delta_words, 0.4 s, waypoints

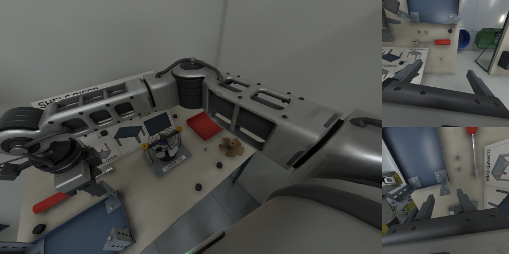R -255 357 137, 1 100 1, -58 0 81, 55. L -492 189 136, 0 100 0, -90 0 -44, 110. Base. Head -26 46. Camera 499, 0 72 70, 100 0 0

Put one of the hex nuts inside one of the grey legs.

R up 8 tipaway 0 L right 0 B500500500 E499499
